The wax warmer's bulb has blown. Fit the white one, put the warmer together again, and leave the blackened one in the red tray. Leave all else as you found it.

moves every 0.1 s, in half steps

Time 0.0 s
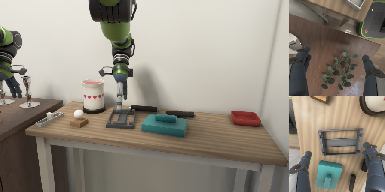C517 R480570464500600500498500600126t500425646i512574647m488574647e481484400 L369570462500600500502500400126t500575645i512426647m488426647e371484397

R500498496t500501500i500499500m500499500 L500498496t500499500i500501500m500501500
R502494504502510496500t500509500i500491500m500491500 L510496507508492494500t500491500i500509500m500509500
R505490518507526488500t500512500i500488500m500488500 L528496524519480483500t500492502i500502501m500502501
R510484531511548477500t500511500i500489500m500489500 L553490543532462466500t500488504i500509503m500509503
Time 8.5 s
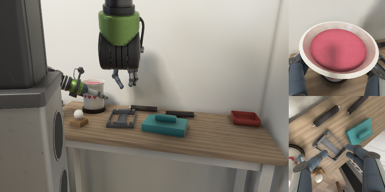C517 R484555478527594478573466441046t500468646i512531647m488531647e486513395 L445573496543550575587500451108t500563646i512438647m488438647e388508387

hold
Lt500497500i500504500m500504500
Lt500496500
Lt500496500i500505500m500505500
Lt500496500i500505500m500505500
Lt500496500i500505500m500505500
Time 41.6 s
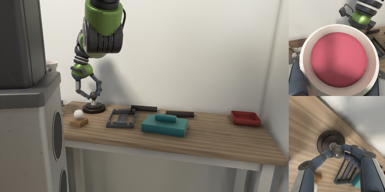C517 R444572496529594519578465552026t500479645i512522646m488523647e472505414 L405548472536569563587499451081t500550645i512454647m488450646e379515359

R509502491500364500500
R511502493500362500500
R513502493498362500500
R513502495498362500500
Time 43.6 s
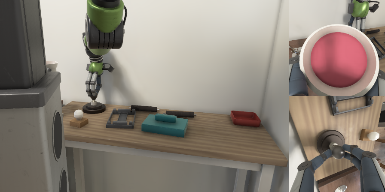C517 R446572498496594465487465407026t500479645i512522646m488522647e473502419 L405548471536569563587500451081t500550645i512454647m488450646e379515359

R498466500502460500500
R500444498
R500432498
R500442496
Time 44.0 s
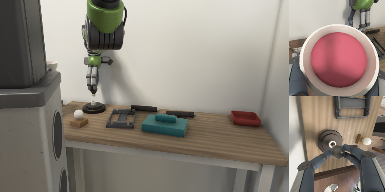C517 R446563498500594466498466406026t500479645i512522646m488522647e473503418 L405548472536569563587499451081t500550645i512454647m488450646e379515359

R500464496
hold
hold
hold
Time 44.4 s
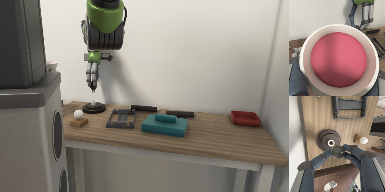C517 R446561498500594466498466406026t500479645i512522646m488522647e473503418 L405548472536569563587499451081t500550645i512454647m488450646e379515359

R515494492502522502500
R532488486506546505500
R557482476509578509500
R574478472511600511500
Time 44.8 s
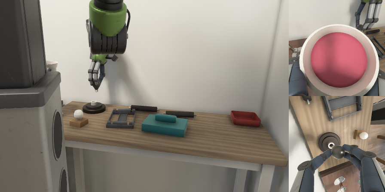C517 R451559496487595471471468410026t500479645i512522646m488522647e476505414 L405548472536569563587499451081t500550645i512454647m488450646e379515359

R590478468512616516500
R596478471512624519500
R604480474513626524500
R605482476511628525500
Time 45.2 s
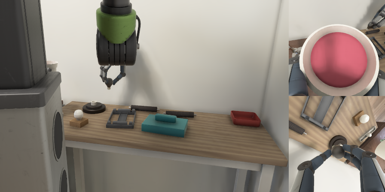C517 R467555492463593498421467449026t500479645i512522646m488522647e484511401 L405548472536569563587499451081t500550645i512454647m488450646e379515359

R611486477511626527500
R615490479511626529500
R621494482510626531500
R625498482510626533500
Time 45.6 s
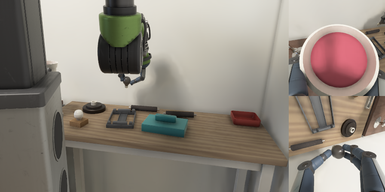C517 R487553490459584535413452512026t500479645i512522646m488522647e488514389 L405548472536569563587499451081t500550645i512454647m488450646e379515359

R631502485510626535500
R634506487512624538500
R638506492514624540500
R642508492515622542500
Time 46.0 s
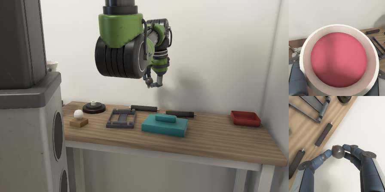C517 R511554489479573565456433560026t500479645i512522646m488522647e490515381 L405548472536569563587499451081t500550645i512454647m488450646e379515359

R648508495517622542500
R652508495519622542500
R654506494521622545500
R656504492523620545500
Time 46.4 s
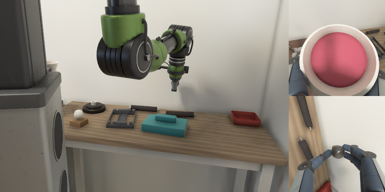C517 R538556489514563576522423560026t500479645i512522646m488522647e491515381 L405548472536569563587500451081t500550645i512454647m488450646e379515359

R657502486525620547500
R655502480527618547500
R652502473528618552500
R649504469528616554500
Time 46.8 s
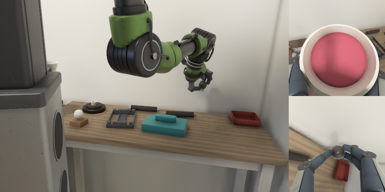C517 R566556485547561564572432513026t500479645i512522646m488522647e496514385 L405548472536569563587500451081t500550645i512454647m488450646e379515359

R641506464530614558500
R634508459531612560500
R626508458535610562500
R617510459537608563500
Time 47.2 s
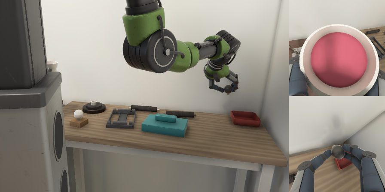C517 R590558479558571540579464449026t500479645i512522646m488522647e505512390 L405548472536569563587500451081t500550645i512454647m488450646e379515359

R607516464537600563500
R592524468536588556500
R561538479526558539500
R528546487514530520500
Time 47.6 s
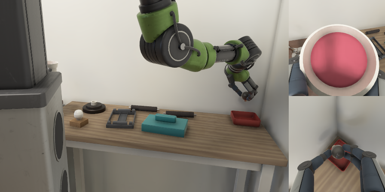C517 R605564474550582528551498414026t500479645i512522646m488522647e515509393 L405548472536569563587500451081t500550645i512454647m488450646e379515359

R505538493
hold
hold
hold
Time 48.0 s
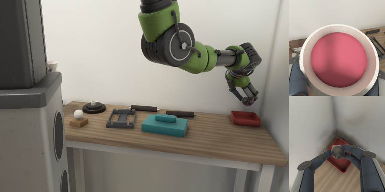C517 R605568473550582528549500413026t500479645i512522646m488522647e516509394 L405548472536569563587500451081t500550645i512454647m488450646e379515359

hold
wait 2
R498496500
R496496500
hold
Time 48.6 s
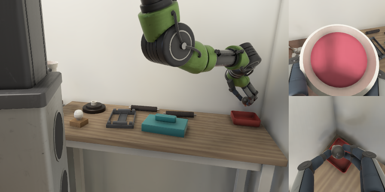C517 R605568474550582528550500413026t500479645i512522646m488522647e516509394 L405548472536569563587500451081t500550645i512454647m488450646e379515359

hold
hold
R500518498t500511497i500489497m500488497
R504540500t500509498i500491497m500490497
R504560502t500508499i500492498m500491498
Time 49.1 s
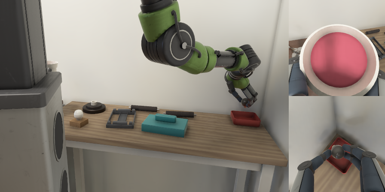C517 R605571474550582528550499413026t500479645i512522646m488522647e516508394 L405548472536569563587500451081t500550645i512454647m488450646e379515359

R506564503t500508498i500493498m500492498
R500556498t500507498i500494498m500493498
R499542494i500495499m500494498
R493530489t500507498
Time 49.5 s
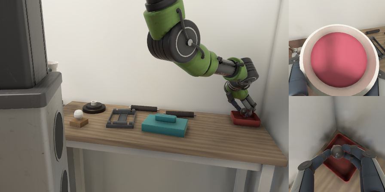C517 R605581474550582528550500413027t500478646i512521646m488522647e519507396 L405548472536569563587500451081t500550645i512454647m488450646e379515359

R493520487t500506498
R493516489
Rm500496499
hold
